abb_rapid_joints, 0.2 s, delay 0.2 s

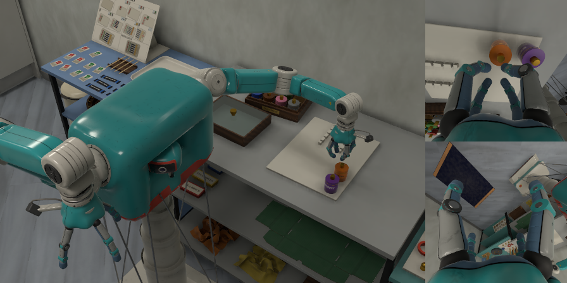R joints 9 146 3 85 -34 102 92, 309 -459 1306, 0 0 -100, 0 100 0, 126, tips 0 -73 123, 72 0 123, 0 72 123, -72 0 123. L joints 31 67 -20 90 -108 100 -22, 445 493 911, -1 0 -100, 78 -63 0, 28, tips 0 21 123, 21 0 123, 0 -20 123, -20 0 123. Torso joints 453. Base. Camera 916 -809 2109, -48 59 -65, 80 60 -3
T_ROB_R: MoveAbsJ [8.6,146.4,2.7,85.3,-33.6,102.4,92.2], vmax, fine, tool0;
T_ROB_R: g_MoveTo 126.1;
T_ROB_R: Set_thumb [0.0,-72.6,123.2];
T_ROB_R: Set_index [72.4,0.0,123.3];
T_ROB_R: Set_middle [0.0,72.4,123.3];
T_ROB_R: Set_ring [-72.4,0.0,123.3];
T_ROB_L: MoveAbsJ [31.5,67.2,-19.8,90.3,-107.6,100.3,-21.7], vmax, fine, tool0;
T_ROB_L: g_MoveTo 27.5;
T_ROB_L: Set_thumb [0.0,20.5,123.4];
T_ROB_L: Set_index [20.5,0.0,122.9];
T_ROB_L: Set_middle [0.0,-20.4,123.2];
T_ROB_L: Set_ring [-20.4,0.0,122.9];
Set_torso [453.5];
Set_base [0.0,0.0,0.0];

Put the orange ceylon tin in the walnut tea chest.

T_ROB_R: Set_index [72.3,0.0,123.3];
T_ROB_R: Set_ring [-72.3,0.0,123.3];
T_ROB_L: MoveAbsJ [35.2,64.7,-22.2,86.8,-109.2,100.7,-22.6], vmax, fine, tool0;
T_ROB_L: g_MoveTo 28.1;
T_ROB_L: Set_thumb [0.0,20.6,123.4];
T_ROB_L: Set_index [20.8,0.0,123.6];
T_ROB_L: Set_middle [0.0,-20.4,123.1];
T_ROB_L: Set_ring [-20.5,0.0,122.9];
Set_base [0.1,0.3,0.0];
